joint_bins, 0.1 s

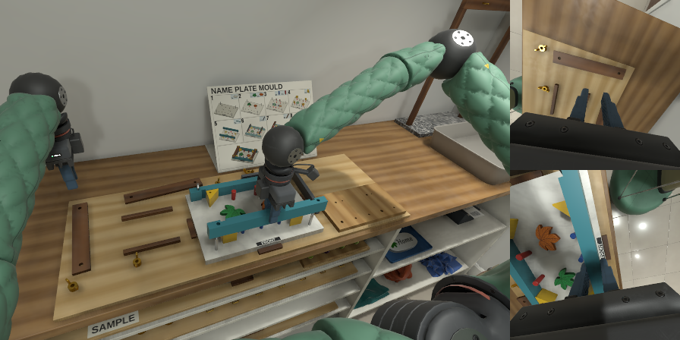R joints 119 -4 -102 107 -65 70 12, 477 307 117, 0 -1 -100, -100 -3 0, 21. L joints 122 83 -107 91 94 -104 -76, 655 755 180, 0 0 -100, 99 12 0, 25. Torso joints 483. Camera 26 570 647, 73 -33 -60, -35 -93 9

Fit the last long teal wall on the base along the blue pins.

128 128 128 127 128 128 128 0 128 128 128 128 128 128 128 58 128
